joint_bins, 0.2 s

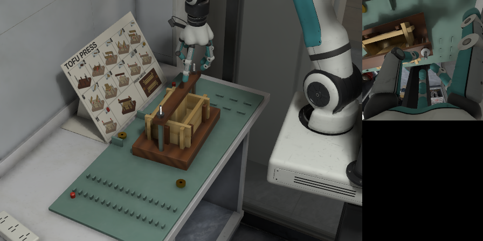R joints 28 23 107 0 50 133, 510 -241 996, 0 -1 -100, -94 -34 0, 38, tips 0 -27 147, 104 -34 137, 16 21 147, -16 22 147, -104 -34 136. Torso joints 701. Base. Camera 10 1234 1960, 28 -74 -61, -94 -35 0

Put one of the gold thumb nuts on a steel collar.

124 108 152 128 123 79 62 128 128 128 132 127 125 128 128 128 128 128 128 126 127 126 128 128 128 128
